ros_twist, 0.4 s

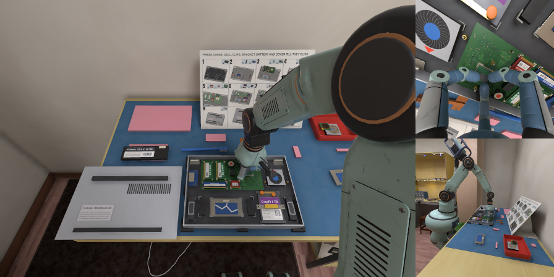R 400 77 21, 0 0 -100, 0 100 0, 17, tips 0 -18 132, 14 8 132, -14 7 132. Base. Head 0 52. Camera 50 210 648, 62 0 -79, 0 -100 0

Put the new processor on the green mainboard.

twist: {linear: {x: -0.001, y: -0.002, z: -0.004}, angular: {x: 0.00, y: 0.00, z: 0.00}}
gripper: {position: 0.014}
thumb: {thumb_x: 0.000, thumb_y: -0.013, thumb_z: 0.006}
index: {index_x: 0.018, index_y: 0.012, index_z: 0.011}
middle: {middle_x: -0.019, middle_y: 0.010, middle_z: 0.012}
cmd_vel: {linear: {x: 0.000, y: 0.000}, angular: {z: 0.000}}
head: {pan: 0.00, tilt: 0.00}
